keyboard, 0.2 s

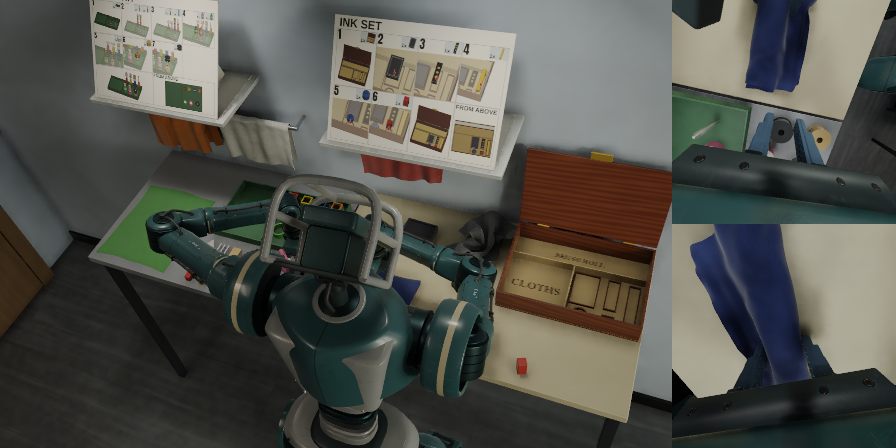R -104 1492 1095, 0 100 0, 45 0 89, 48. L -277 1416 1118, 14 99 -5, -40 1 -92, 29. Base. Camera 1512, -11 75 65, 99 15 0

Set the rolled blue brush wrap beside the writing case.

R> d2 r16 s1 i1 x3
